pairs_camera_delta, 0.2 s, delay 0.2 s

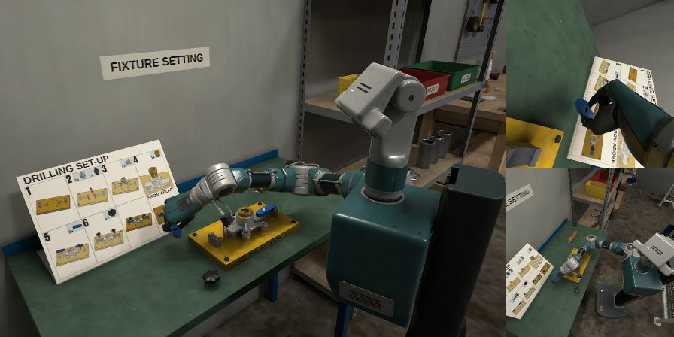R -225 172 1051, -29 54 79, -86 21 -47, 9, tips 16 32 124, 15 67 125, 6 45 63, -10 43 56, -22 42 51. Base. Camera 678, 0 -91 -42

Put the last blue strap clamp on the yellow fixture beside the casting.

position x=+38 y=-25 z=-4 rotation rx=-0.2 ry=-25.7 rz=-11.5 grip=-9 thumb thumb_x=+1 thumb_y=+15 thumb_z=-4 index index_x=+2 index_y=-14 index_z=-4 middle middle_x=+0 middle_y=+0 middle_z=+0 ring ring_x=+0 ring_y=+0 ring_z=+0 little little_x=+1 little_y=+0 little_z=+0 | base forward=+0 left=+0 turn_left=+0.0
